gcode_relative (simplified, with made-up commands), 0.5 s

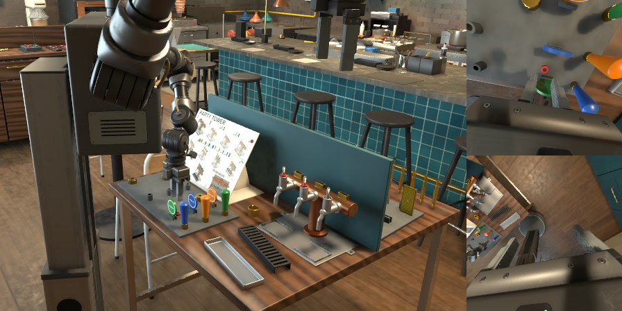R 434 -339 691, 0 0 -100, 0 -100 0, 110. L 173 379 88, 0 1 -100, 47 -88 0, 28. Base. Camera 140 -1113 817, 14 92 -36, 99 -15 2

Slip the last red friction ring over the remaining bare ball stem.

T2 G91 G1 X-1.7 Y0.5 Z-11.8
